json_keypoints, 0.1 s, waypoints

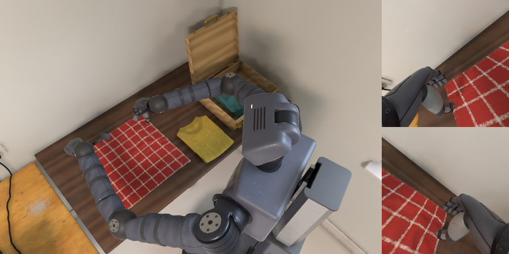R 649 -156 35, 4 -2 -100, 96 -27 4, 52, tips 15 13 124, 21 80 126, 4 80 125, -12 81 122, -28 83 109. L 734 141 36, 4 -1 -100, -96 27 -4, 52, tips 15 -13 124, 21 -81 125, 4 -80 125, -12 -81 121, -28 -83 109. Base. Camera 14 508 1266, 28 -49 -82, -84 -54 4
{"right": {"points": [644.4, -154.2, 155.3, 614.1, -146.3, 34.0, 683.4, -165.8, 36.8], "thumb": [14.8, 13.1, 124.1], "index": [20.8, 79.9, 125.6], "middle": [3.8, 80.3, 125.1], "ring": [-12.3, 81.1, 121.8], "little": [-27.9, 82.5, 108.9]}, "left": {"points": [729.4, 142.4, 155.6, 699.4, 151.2, 34.3, 768.9, 131.5, 37.2], "thumb": [14.8, -13.0, 124.0], "index": [20.6, -80.6, 125.2], "middle": [3.7, -79.9, 125.1], "ring": [-12.4, -80.8, 121.5], "little": [-27.6, -82.7, 109.2]}, "base": [0.0, 0.0, 0.000]}

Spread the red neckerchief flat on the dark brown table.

{"right": {"points": [642.7, -153.6, 156.1, 613.2, -146.0, 34.4, 683.2, -165.6, 38.0], "thumb": [14.6, 12.9, 124.2], "index": [21.5, 80.8, 125.9], "middle": [3.8, 80.2, 125.0], "ring": [-12.3, 81.2, 121.7], "little": [-27.8, 82.6, 108.9]}, "left": {"points": [728.9, 142.4, 155.7, 698.9, 151.1, 34.3, 768.5, 131.4, 37.3], "thumb": [14.7, -13.0, 124.0], "index": [21.8, -80.4, 125.9], "middle": [3.9, -80.3, 125.5], "ring": [-12.3, -80.7, 121.7], "little": [-27.3, -82.8, 108.9]}}
